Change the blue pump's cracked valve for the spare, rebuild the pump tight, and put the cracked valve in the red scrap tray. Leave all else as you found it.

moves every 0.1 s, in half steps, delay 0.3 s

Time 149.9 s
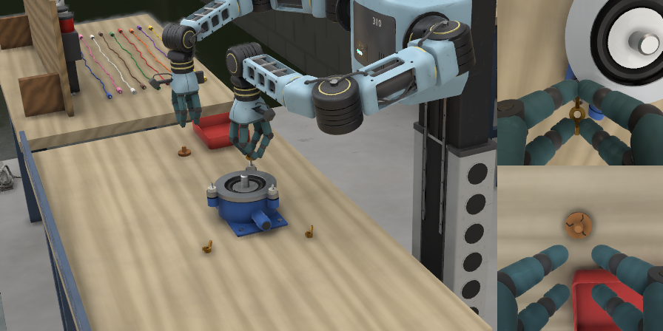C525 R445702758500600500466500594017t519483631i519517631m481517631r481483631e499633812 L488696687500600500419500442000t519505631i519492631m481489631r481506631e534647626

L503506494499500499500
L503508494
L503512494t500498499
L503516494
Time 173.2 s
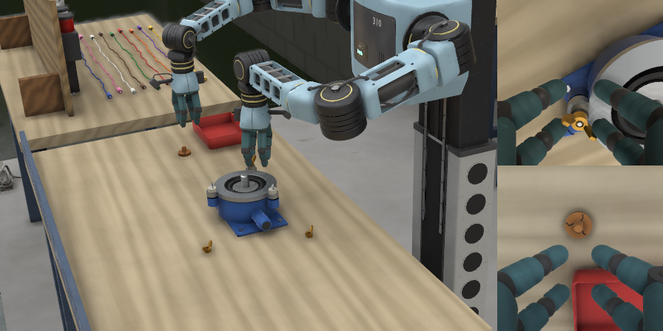C525 R445702758500600500466500594017t519483631i519517631m481517631r481483631e499633812 L491700688500600499472499404020t519518631i519482631m481482631r481518631e535649625

L481500491501648501500
L480500495501648501500
L480498501501648501500m500501500
L480498506500648500500m500501499
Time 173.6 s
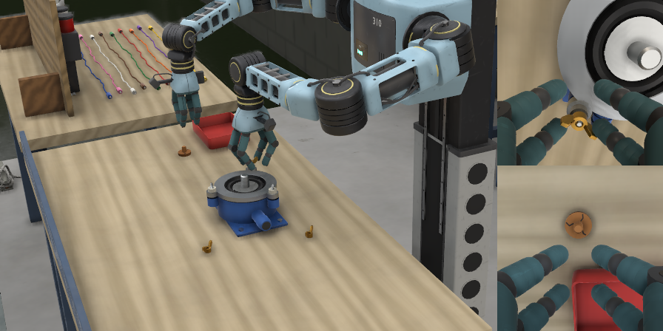C525 R445702758500600500466500594017t519483631i519517631m481517631r481483631e499633812 L488700684500600500405500468020t519518631i519482631m481481631r481518631e535645624

L482500510499648501500
L486500515500648503500m500501499r500499499
L489498517501648501500
L495498520501648501500
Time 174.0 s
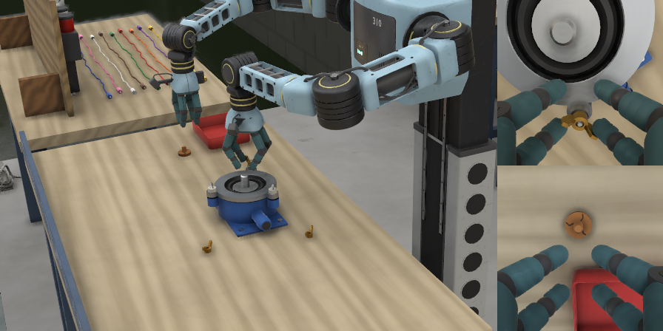C525 R445702758500600500466500594017t519483631i519517631m481517631r481483631e499633812 L485700685500600501409500541020t519518631i519482631m481482631r481519631e534643625

L498498523500648500500r500498500
L504498523501648501500m500502500
L508498521501648501500
L513498518501648501500
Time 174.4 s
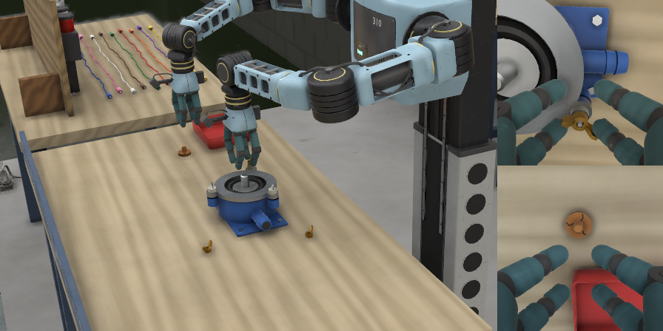C525 R445702758500600500466500594017t519483631i519517631m481517631r481483631e499633812 L482700688501600500472500596020t519518631i519482631m481482631r481519631e532641629

L517500516500648500500
L520500514500648500500m500501500
L524500509500648500500
L526498505500648500500
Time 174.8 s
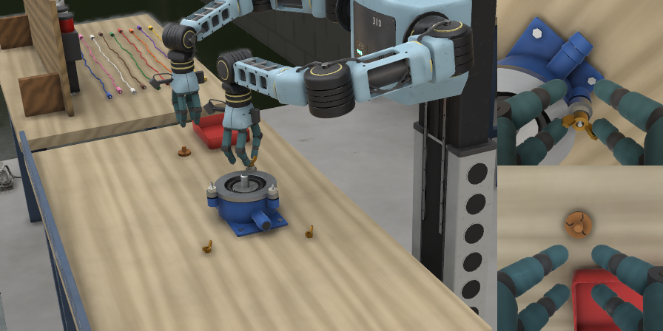C525 R445702758500600500466500594017t519483631i519517631m481517631r481483631e499633812 L483700692500600500564500577020t519518631i519482631m481482631r481519631e530640631

L525498499500648500500r500498499
L525500494500648500500
L524500489501648499500
L519500488501622499500
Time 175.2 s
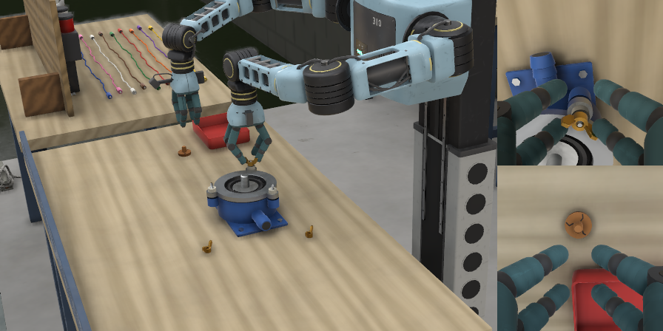C525 R445702758500600500466500594017t519483631i519517631m481517631r481483631e499633812 L486701693500600499599500512020t519518631i519482631m481482631r481518631e530639631

L513498493500576500500
hold
hold
Lr500498500
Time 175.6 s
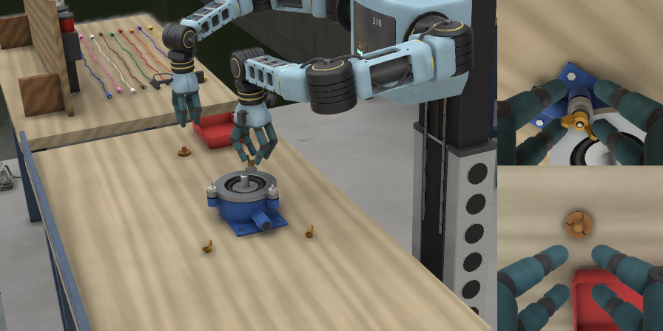C525 R445702758500600500466500594017t519483631i519517631m481517631r481483631e499633812 L490701692500600500571500430020t519518631i519482631m481482631r481518631e531637628

hold
L501498499500492500500
L496490504500450500500
L490484507500402500500
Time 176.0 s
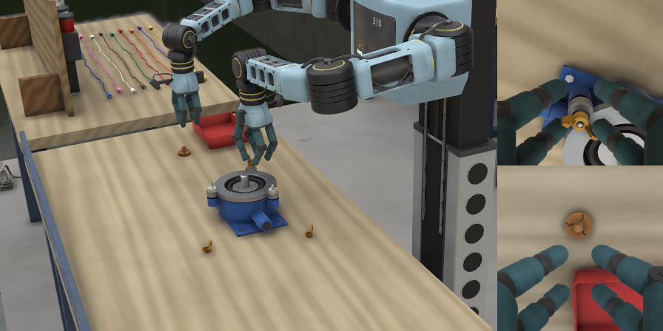C525 R445702758500600500466500594017t519483631i519517631m481517631r481483631e499633812 L490701692500600499565500424020t519518631i519482631m481482631r481518631e531637628

L483478509500366500500
L480478506500352500500m500499500r500501500
L477484501500348500500
L479488496500346500500
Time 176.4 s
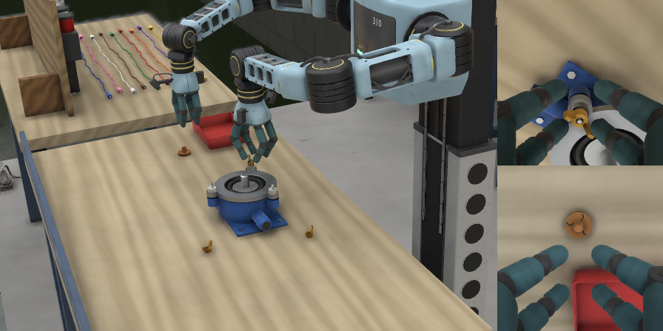C525 R445702758500600500466500594017t519483631i519517631m481517631r481483631e499633812 L489699693500600499587499450020t519518631i519482631m481483631r481517631e531637629

L481494491501346501500
L484496485500346500500
L487500479499348501500
L491500478499348501500
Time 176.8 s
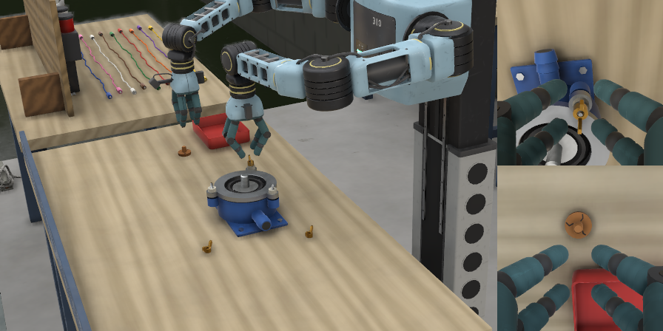C525 R445702758500600500466500594017t519483631i519517631m481517631r481483631e499633812 L484696693501600500589499546020t519518631i519482631m481482631r481518631e530637632

L495500476499348501500
L501498476500346500500
L505498474500346500500
L512500476500346500500
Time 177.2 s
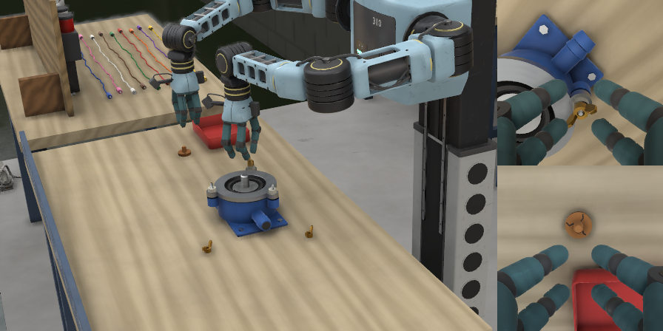C525 R445702758500600500466500594017t519483631i519517631m481517631r481483631e499633812 L482696690501600500520500598020t519518631i519482631m481482631r481518631e531638630

L516508480500346500500
L519516482500354500500e511522483
L517522488500396500500
L508522494500452500500
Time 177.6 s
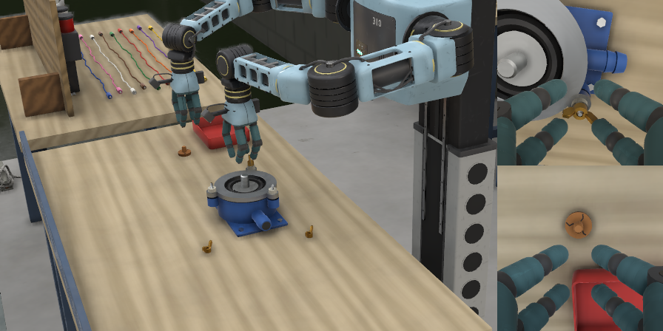C525 R445702758500600500466500594017t519483631i519517631m481517631r481483631e499633812 L483696686500600501445499583020t519518631i519482631m481482631r481518631e532638627

L497514503500532500500
L489508509500594500500
L488502516500634500500
L491500519499648501500
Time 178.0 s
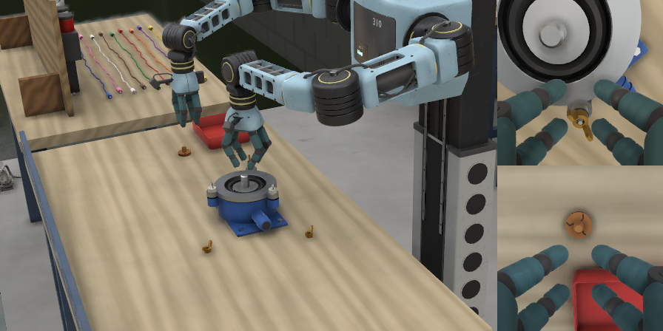C525 R445701758500600500466500594017t519483631i519517631m481517631r481483631e499633812 L484700685500600501411499546020t519518631i519482631m481482631r481518631e534642625

L494498521500652503500
L498498523501654501500m500501500
L504498523500654500500
L509500522500654500500
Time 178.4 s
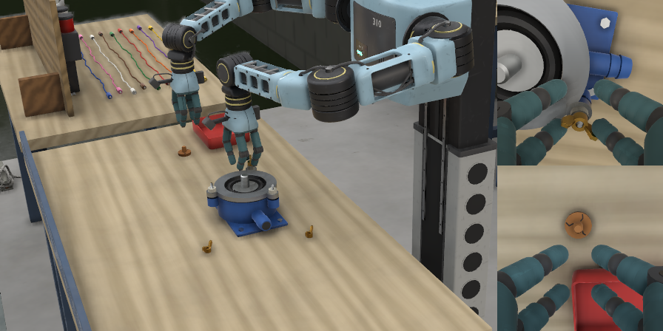C525 R445702758500600500466500594017t519483631i519517631m481517631r481483631e499633812 L482701687500600500462500593020t519518631i519482631m481481631r481518631e532641628

L515500519500654500500
L519498518501654501500
L522498512501654501500
L526498508500654500500
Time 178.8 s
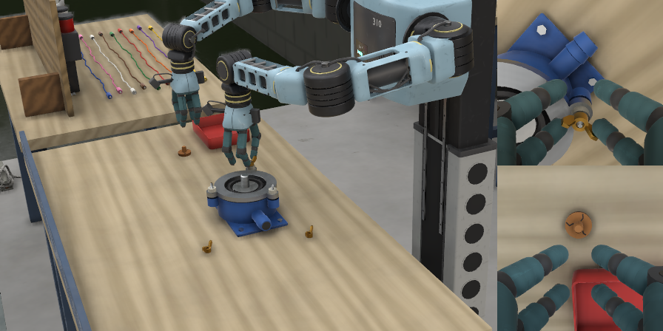C525 R445702758500600500466500594017t519483631i519517631m481517631r481483631e499633812 L483701691501600500549500587020t519518631i519482631m481482631r481518631e530640631

L526500502500654500500
L527500498500654500500
L527500492501654499500
L522498488500636500500m500501499
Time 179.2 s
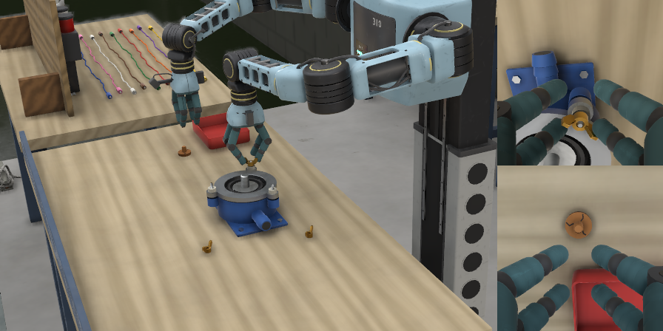C525 R445702758500600500466500594017t519483631i519517631m481517631r481483631e499633812 L486701693500600499599500516020t519518631i519482631m481482631r481519631e530638631

L510490493500554500500
L496482502500458500500r500499500
L485478508499386499500
L480478506499356499500
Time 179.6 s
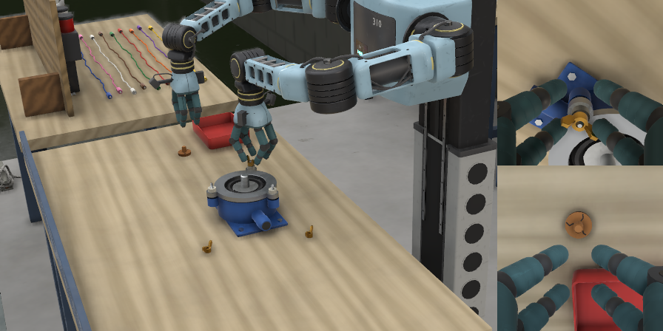C525 R445702758500600500466500594017t519483631i519517631m481517631r481483631e499633812 L490701692500600500576500435020t519518631i519482631m481482631r481518631e531637628

L479484502500348500500m500500501
L480490495500346500500
L481494491501346501500
L483496486501346501500
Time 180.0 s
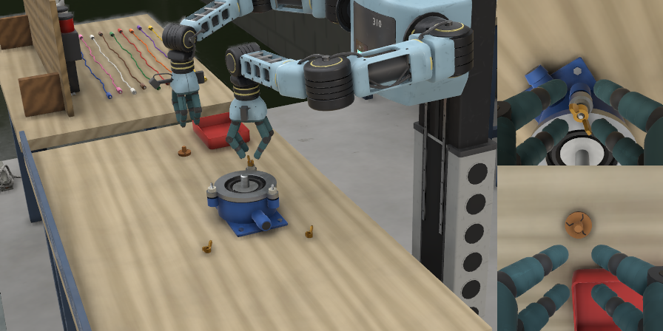C525 R445702758500600500466500594017t519483631i519517631m481517631r481483631e499633812 L486697693501600499600499502020t519518631i519482631m481482631r481518631e530636631

L487498482500346500500
L491500478500346500500
L495500476500346500500
L501498476499348501500
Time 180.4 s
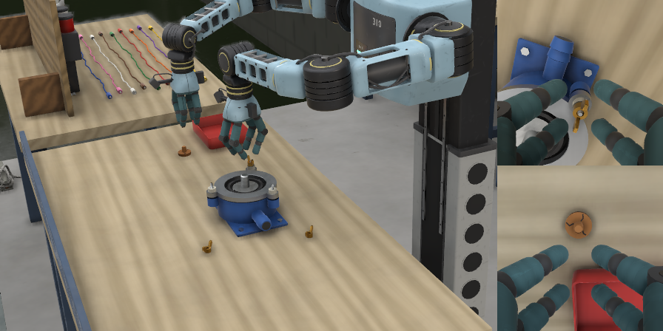C525 R445702758500600500466500594017t519483631i519517631m481517631r481483631e499633812 L483696692501600500569499573020t519518631i519482631m481482631r481518631e530637631

L506498476499348501500
L512500476500348500500
L515508478500346500500
L518516481500354500500
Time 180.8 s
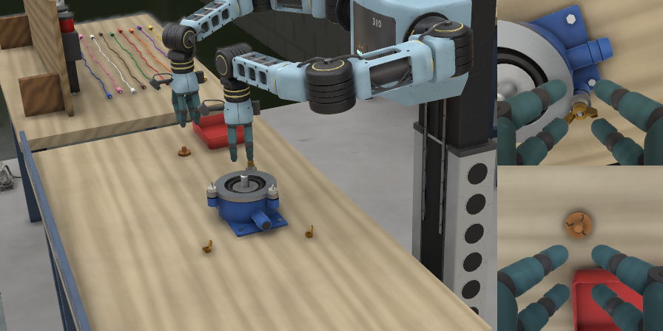C525 R445702758500600500466500594017t519483631i519517631m481517631r481483631e499633812 L482697688500600501486499599020t519518631i519482631m481482631r481518631e531637629

L517522488499396499500
L510522495500452500500
L497514503500530500500
L489508509500594500500
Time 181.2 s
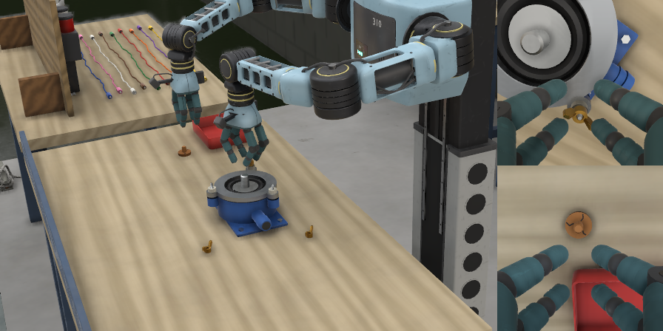C525 R445702758500600500466500594017t519483631i519517631m481517631r481483631e499633812 L485699685499600501412499548020t519518631i519482631m481482631r481518631e533639625

L489502514500634500500
L489500517500650500500
L494500521500652500500r500501500
L498500523501654501500m500500499
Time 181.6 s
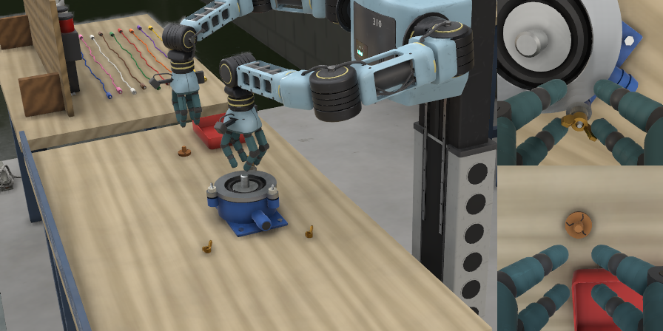C525 R445702758500600500466500594017t519483631i519517631m481517631r481483631e499633812 L483701686500600501434500575020t519518631i519482631m481482632r481518631e532640627

L504498523501654501500
L509498522501654501500
L515498519501654501500
L519500518501654501500r500499500
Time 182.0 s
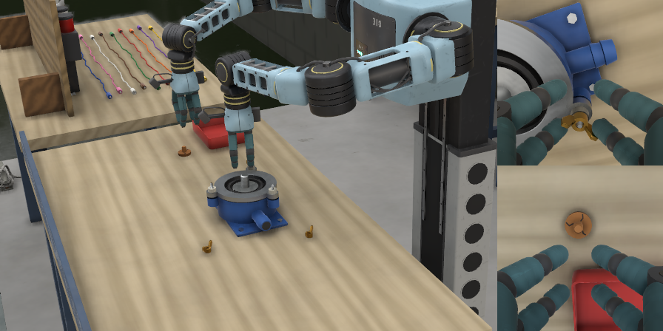C525 R445702758500600500466500594017t519483631i519517631m481517631r481483631e499633812 L482701690501600500517500598020t519518631i519482631m481482631r481518631e531639630

L523500513500654500500
L526500508500654500500
L526498502500654500500
L525498496500652500500m500501500
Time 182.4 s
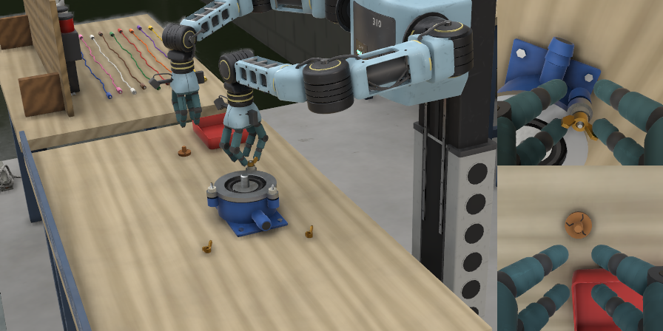C525 R445702758500600500466500594017t519483631i519517631m481517631r481483631e499633812 L484701693501600500582499557020t519518631i519482631m481482631r481518631e530638632

L525500491500652500500
L522500488500644500500
L517500488500604500500r500499499
L510500493500556500500
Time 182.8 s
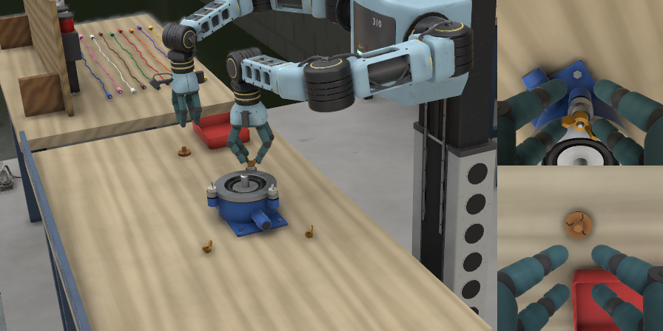C525 R445702758500600500466500594017t519483631i519517631m481517631r481483631e499633812 L488701693500600499592500461020t519518631i519482631m481482631r481518631e531637630

hold
L503498500
L503498500
Lm500501501
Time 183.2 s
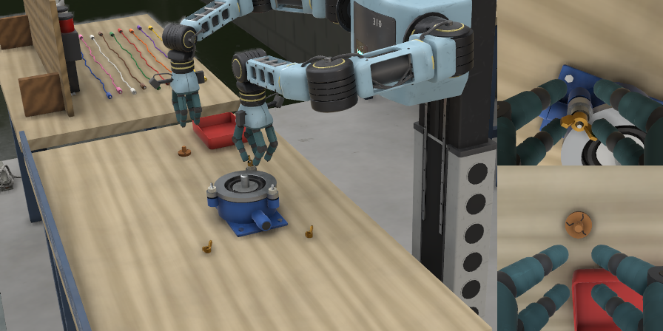C525 R445702758500600500466500594017t519483631i519517631m481517631r481483631e499633812 L490701692500600499566500425020t519518631i519482631m481482631r481518631e531637628

L499494501500474500500r500499500
L493486507500426500500
L486480509500382500500m500501500
L482478508500356500500
L480482503500350500500m500500499
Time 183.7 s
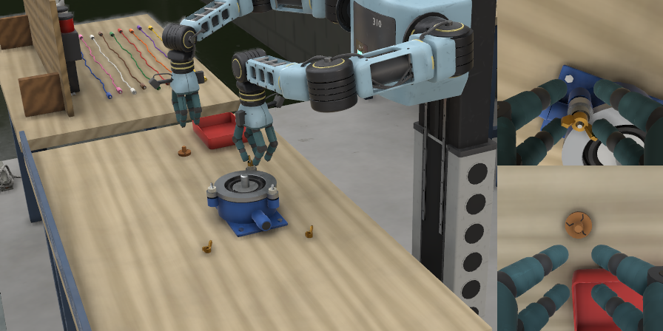C525 R445702758500600500466500594017t519483631i519517631m481517631r481483631e499633812 L490701692500600499568499426020t519518631i519482631m481482632r481518631e531636628

L477486498500348500500r500501500
L480492492500346500500
L481496488500346500500
L485498483499346501500
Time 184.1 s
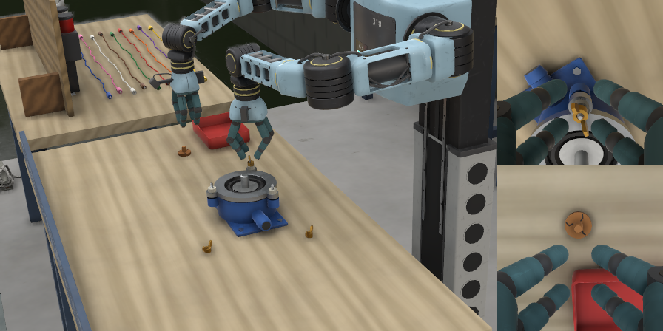C525 R445702758500600500466500594017t519483631i519517631m481517631r481483631e499633812 L486697693501600499600499503020t519518631i519482631m481483631r481517631e530636631

L488498481499346501500
L494498478499346501500
L499498475501348501500
L505500474500348500500
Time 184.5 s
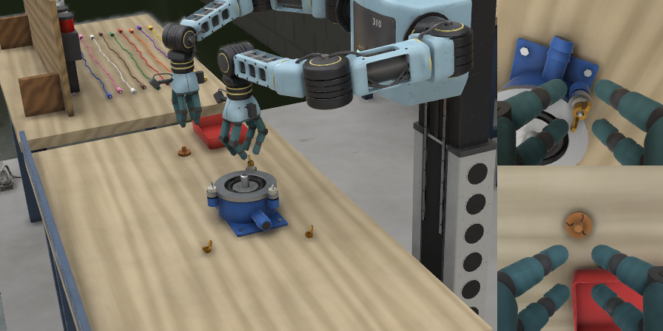C525 R445702758500600500466500594017t519483631i519517631m481517631r481483631e499633812 L483697692501600500560499580020t519518631i519482631m481482631r481518631e530636631

L508500474500348500500
L513504477500346500500
L518510481500346500500
L517518485500372500500
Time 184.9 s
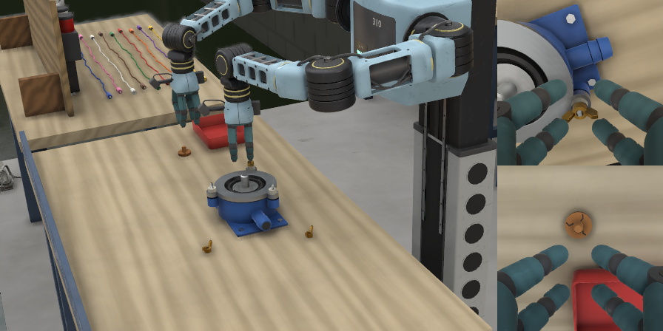C525 R445702758500600500466500594017t519483631i519517631m481517631r481483631e499633812 L482697688500600501486499599020t519518631i519482631m481482631r481518631e531637629

L512522490499420499500
L504520498499490499500
L495512506500558500500
L489504512500608500500
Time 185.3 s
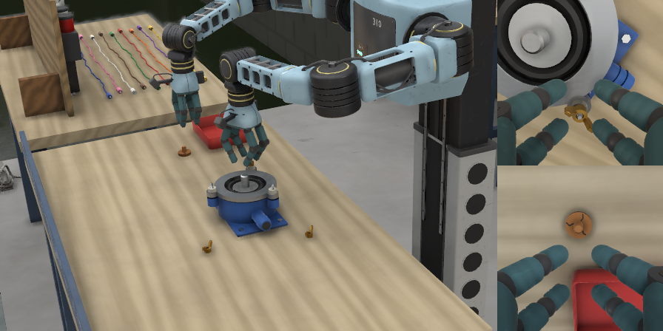C525 R445702758500600500466500594017t519483631i519517631m481517631r481483631e499633812 L484699685499600501412499547020t519518631i519482631m481482631r481518631e533639625

L489500514500632500500
L492500517500638500500
L495500520501640501500
L498500520501640501500
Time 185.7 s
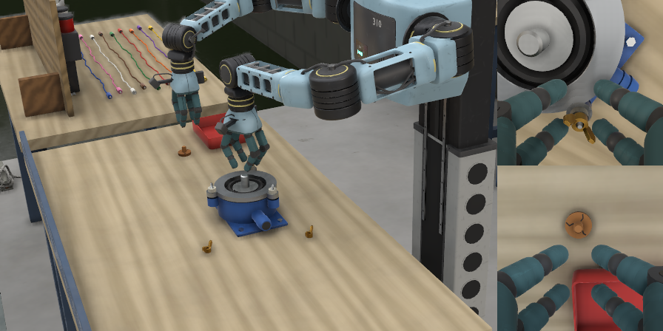C525 R445702758500600500466500594017t519483631i519517631m481517631r481483631e499633812 L484701685500600501424500566020t519518631i519482631m481482631r481518631e533639626

L503498520501640501500
L509498520501640501500r500499501
L513500518501640501500
L517500516501640501500
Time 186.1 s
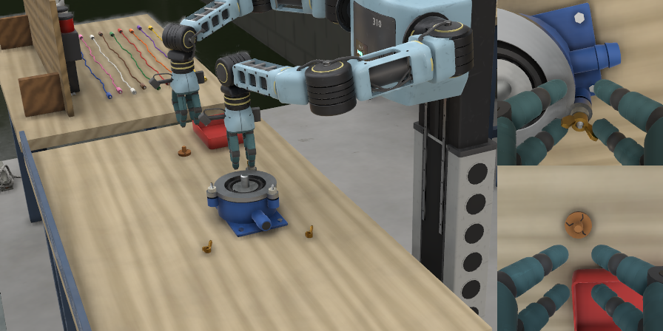C525 R445702758500600500466500594017t519483631i519517631m481517631r481483631e499633812 L482701689501600500496500600020t519518631i519482631m481482631r481519631e531639630

L520500514500640500500
L517498508500616500500m500500501
L513498504500572500500
Lr500499499
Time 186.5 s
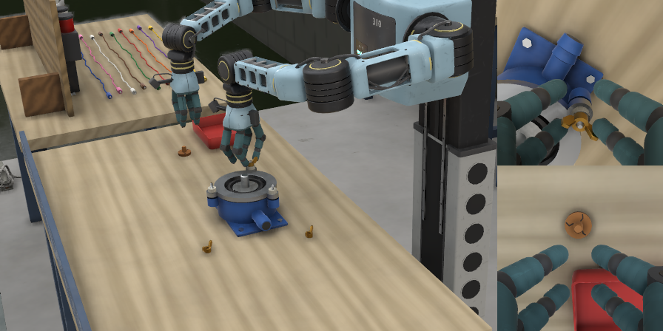C525 R445702758500600500466500594017t519483631i519517631m481517631r481483631e499633812 L484701692501600500577499564020t519518631i519482631m481482631r481518632e530638632

L503500500r500498499
hold
Lm500500499
L501498499
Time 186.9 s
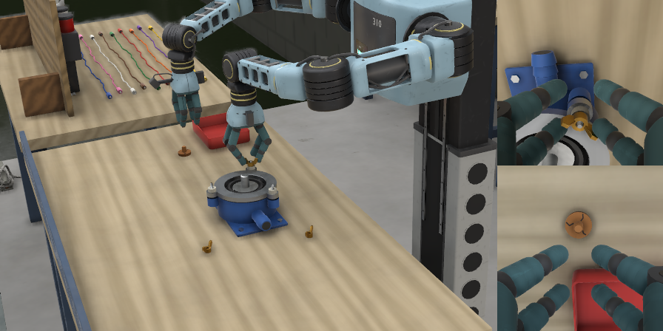C525 R445702758500600500466500594017t519483631i519517631m481517631r481483631e499633812 L485701693501600500596500528020t519518631i519482631m481482632r481518632e530637632

L503486497
L501472496501496501500
L495462476501478501500r500498499
L486462451501452501500
L473474415500422500500r500499500
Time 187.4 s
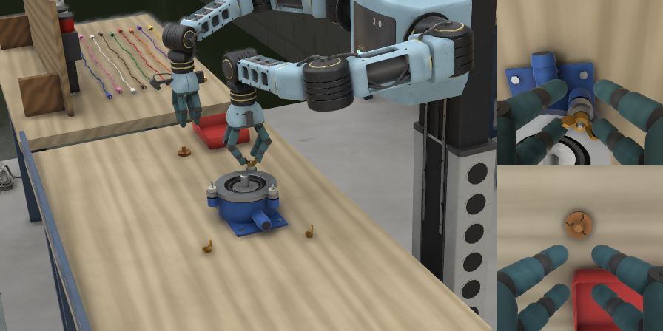C525 R445702758500600500466500594017t519483631i519517631m481517631r481483631e499633812 L485701693501600500596499528020t519518631i519482631m481481631r481518631e530637632

L463486388500400500500r500501500
L456494368500384500500
L453498360499376501500
L453498357497372500500
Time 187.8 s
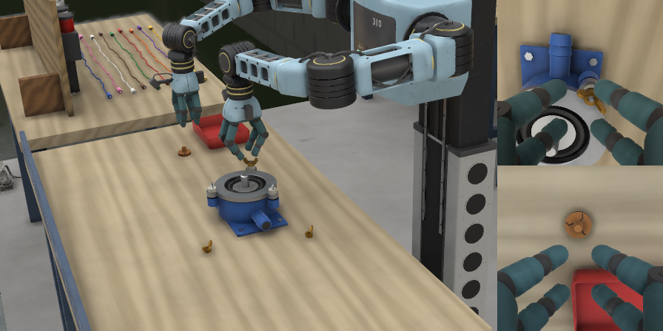C525 R445702758500600500466500594017t519483631i519517631m481517631r481483631e499633812 L483695687500600501587500549020t519518631i519482631m481482631r481517631e532635627

L452498356499372499500
L452498356499372499500
L452502356499372501500
L455514364499378501500
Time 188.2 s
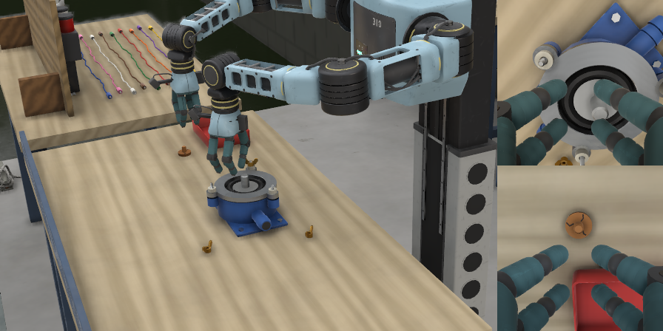C525 R445702758500600500466500594017t519483631i519517631m481517631r481483631e499633812 L475694664500600501535500594020t519518631i519482631m481482631r481518631e537635618

L461530378499384501500
L472552408497396500500
L481570438497408500500
L490574466497428500500
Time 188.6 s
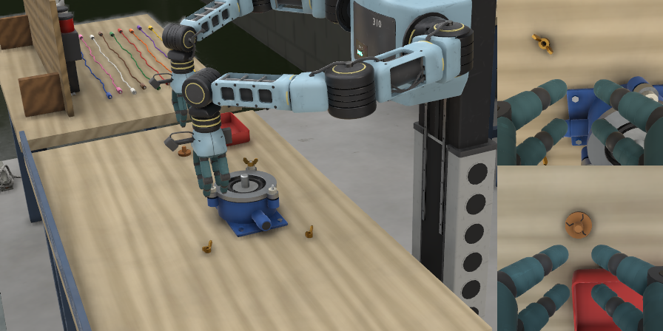C525 R445702758500600500466500594017t519483631i519517631m481517631r481483631e499633812 L466695640500600501462499593020t519518631i519482631m481482631r481518631e539635615

L498568484499444501500
L501552496499466501500
L503538500
L503522500
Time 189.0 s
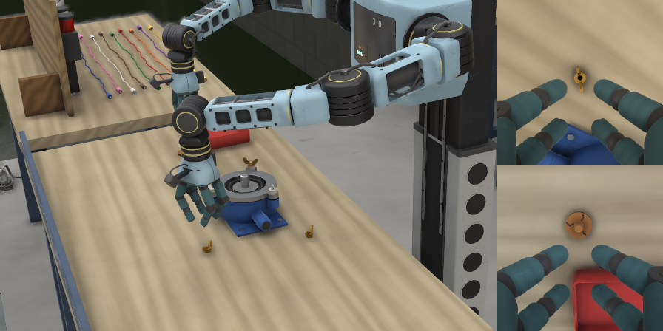C525 R445702758500600500466500594017t519483631i519517631m481517631r481483631e499633812 L462706627501600501416500554020t519518631i519482631m481482631r481518631e537641618

L503510500499500501500
hold
L503498500
hold
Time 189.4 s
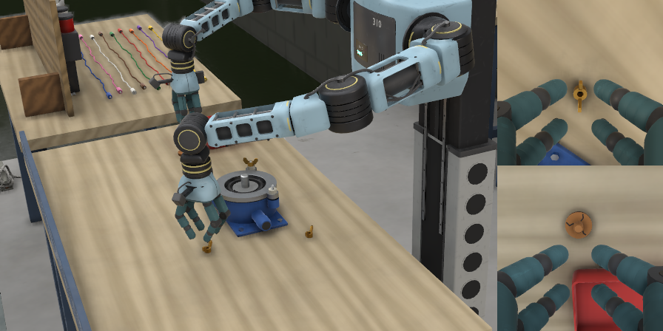C525 R445702758500600500466500594017t519483631i519517631m481517631r481483631e499633812 L462713626500600500411500545020t519518631i519482631m481482631r481518631e537643619

hold
L503510500500502500500
L504522501500504500500
L504534501
L504538501500504500500
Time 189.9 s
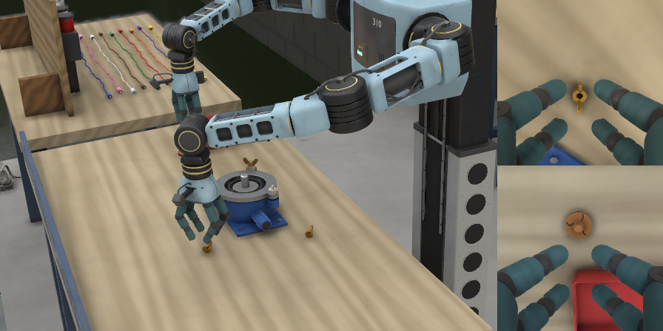C525 R445702758500600500466500594017t519483631i519517631m481517631r481483631e499633812 L462713626500600500411500545020t519518631i519482631m481482631r481518631e537643619

L503536500
L504526498
L504516498
hold
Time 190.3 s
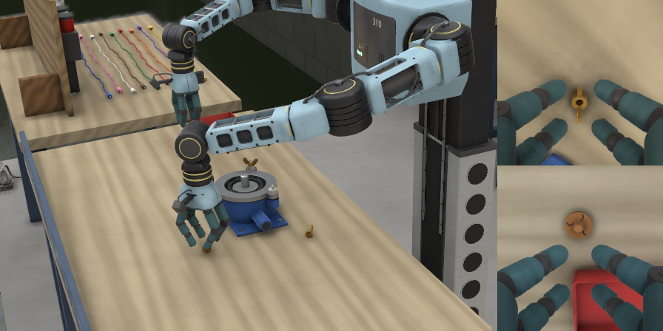C525 R445702758500600500466500594017t519483631i519517631m481517631r481483631e499633812 L462719627500600500412500547020t519518631i519482631m481482631r481518631e536646621

hold
hold
Lt500494500i500505500m500504500r500496500
hold
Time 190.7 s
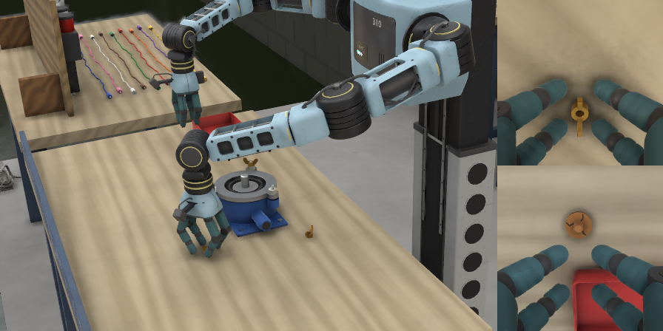C525 R445702758500600500466500594017t519483631i519517631m481517631r481483631e499633812 L462721627500600500412501547020t519518631i519482631m481482631r481518631e536647622

Lt500494500i500505500m500504500r500496500
Lt500494500i500505500m500504500r500496500
Lt500494500i500505500m500504500r500496500
Lt500494499i500505500m500504500r500496500
Lt500495499i500505500m500504500r500496500
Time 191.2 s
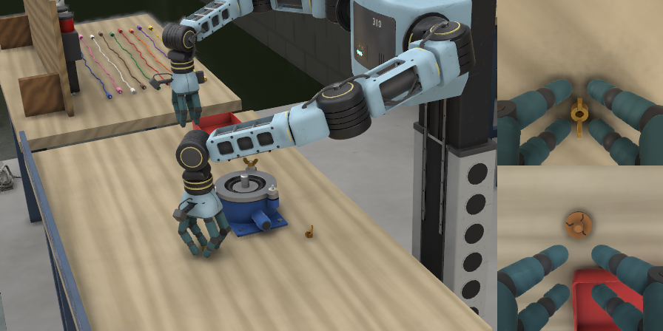C525 R445702758500600500466500594017t519483631i519517631m481517631r481483631e499633812 L462721627500600500412500547010t519513631i519486631m481485631r481514631e536647622

Lt500497500i500505500m500504500r500496500
Lm500504500r500496500
L503498500501500501500m500502500r500498500
L503496500t500496498i500506497m500504498r500496498
